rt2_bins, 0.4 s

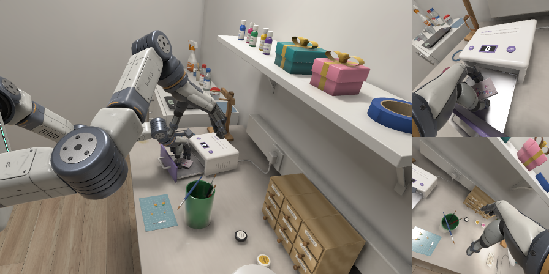R 525 -26 359, 0 0 -100, 100 0 0, 96, tips 15 -12 123, 21 106 124, 4 106 125, -13 107 122, -28 104 102. L 591 316 29, 20 -12 -97, -56 -83 -1, 54, tips 15 -12 125, 24 -82 126, 6 -81 125, -10 -42 57, -22 -42 52. Camera 352 -606 689, 29 82 -49, 96 -28 10

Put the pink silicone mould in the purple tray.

0 128 128 128 128 128 128 0 128 128 128 128 128 128 128 128 128 128 128 128 128 128 128 128 128 135 128 128 128 98 128 127 128 128 129 128 128 127 128 128 130 131 128 129 131
